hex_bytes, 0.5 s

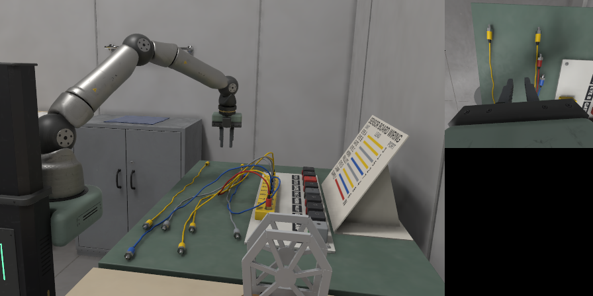R 23 292 1470, 0 99 11, 100 0 -4, 24. Base. Camera 413, 1 21 98, 100 -3 0

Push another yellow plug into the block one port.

B024AD9F3770C339A6C83800800800
